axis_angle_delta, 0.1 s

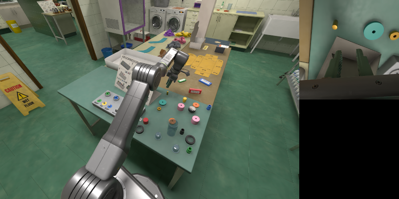R 214 -717 132, 25 16 -95, -52 86 0, 26. Base. Head -52 45. Camera -120 -68 696, 43 -55 -71, -79 -62 0

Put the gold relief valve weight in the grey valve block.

position: 0.4 -2.6 -4.3; rotation: 0.08 -0.19 -0.98 7.7
